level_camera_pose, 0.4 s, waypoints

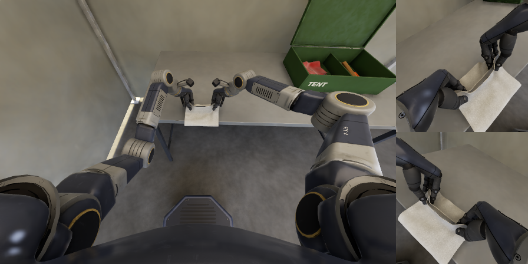R 85 536 509, -26 93 -25, -26 18 95, 0, tips 15 38 125, 21 51 126, 4 50 126, -13 47 121, -28 49 109. L -39 537 509, 24 93 -27, -34 -18 -92, 0, tips 15 -39 125, 21 -52 126, 4 -50 126, -13 -47 122, -28 -49 109. Base. Head 0 57. Camera 584, 0 84 54, 100 0 0
R521634377474593475474518595000t500500500i500500500m500500500r500500500l500500500 L490634377524593473466482408000t500500500i500500500m500500500r500500500l500500500 B500500500 E500500

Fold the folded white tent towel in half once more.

R521636380474592471474522594000t502523491i498487495m500493496 L490636380524592470467478408000t503478492i498514494m501506497r500499500 E501500
